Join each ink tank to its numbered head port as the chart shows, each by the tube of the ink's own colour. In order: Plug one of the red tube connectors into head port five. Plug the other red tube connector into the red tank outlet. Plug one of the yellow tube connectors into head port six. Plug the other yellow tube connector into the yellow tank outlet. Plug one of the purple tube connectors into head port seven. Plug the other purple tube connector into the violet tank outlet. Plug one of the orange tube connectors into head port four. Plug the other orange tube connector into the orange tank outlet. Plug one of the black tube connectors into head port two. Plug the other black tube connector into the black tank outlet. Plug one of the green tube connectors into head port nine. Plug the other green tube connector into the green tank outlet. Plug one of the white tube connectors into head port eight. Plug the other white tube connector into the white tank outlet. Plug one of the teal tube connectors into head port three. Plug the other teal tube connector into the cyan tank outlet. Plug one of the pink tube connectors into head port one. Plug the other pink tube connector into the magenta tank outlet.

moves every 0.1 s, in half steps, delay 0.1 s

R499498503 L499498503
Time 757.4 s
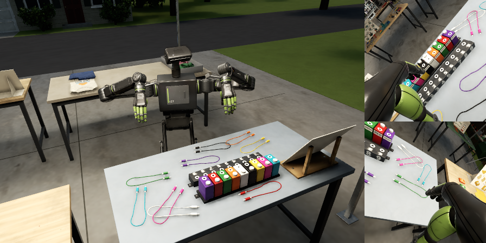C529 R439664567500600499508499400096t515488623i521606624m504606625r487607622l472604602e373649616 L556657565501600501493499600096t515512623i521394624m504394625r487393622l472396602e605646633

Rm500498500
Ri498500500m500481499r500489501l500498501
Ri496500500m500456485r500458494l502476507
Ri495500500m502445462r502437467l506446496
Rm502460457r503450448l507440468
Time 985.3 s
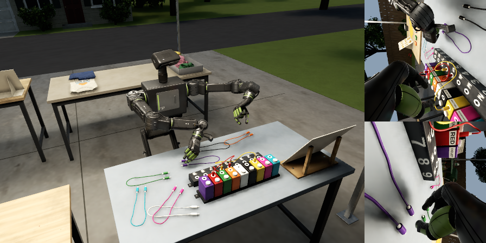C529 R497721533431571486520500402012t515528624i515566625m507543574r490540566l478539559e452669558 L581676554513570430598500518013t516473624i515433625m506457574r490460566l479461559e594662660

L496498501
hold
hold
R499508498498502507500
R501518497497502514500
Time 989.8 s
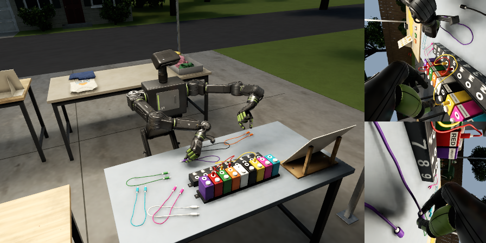C529 R499719531427568488517500401002t515533624i516557625m507545565r490542558l478541552e455670560 L586679543513570430598500518013t516473624i515433625m506457574r490460566l479461559e591663648

R515480494504512466500 L508502476
R516484496504512464500e481488490
R516484496503510463500e478478487
R516482496501510463500
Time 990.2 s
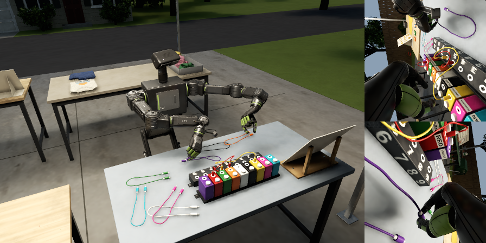C529 R503716530446584495509500400002t515533624i516557625m507545565r490542558l478541552e451667558 L588680536513570430598500518013t516473624i515433625m506457574r490460566l479461559e589662641

R513484495502512465500
R513484495502510465500
R513486495501510463500 L496498501
R516484496499510464500
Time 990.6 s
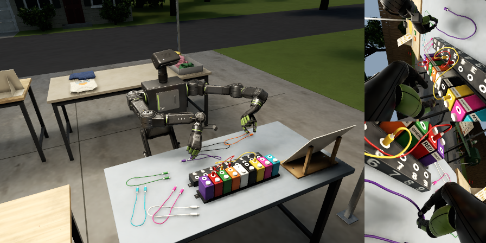C529 R508713529471596500501500400002t515533624i516557625m507545565r490542558l478541552e445665555 L588680536513570430598500518013t516473624i515433625m506457574r490460566l479461559e589662642

R516484496499510464500
R514486497499510464500
R512486498497512465500
R514486497497512465500e478506493
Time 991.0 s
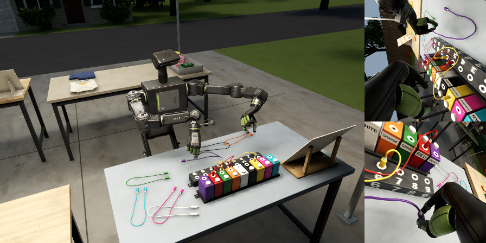C529 R513710528498600500493500400002t515533624i516557625m507545565r490542558l478541552e439668552 L588680536513570430598500518013t516473624i515433625m506457574r490460566l479461559e589662642

R514486497497510463500e474510493
R515486499495510463500
R515488499495510465500
R516488498494510466500e485530499
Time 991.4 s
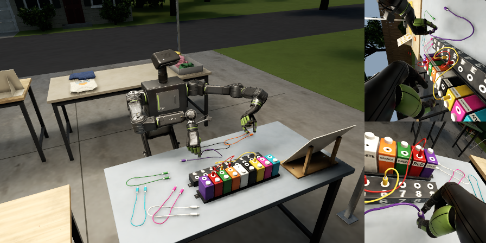C529 R518708527524597496485500401002t515533624i516557625m507545565r490542558l478541552e433671551 L588680536513570430598500518013t516473624i515433625m506457574r490460566l479461559e589663642

R515490499493512464500e485536501
R515488499493512464500
R513488500492510469500
R513490500494508472500
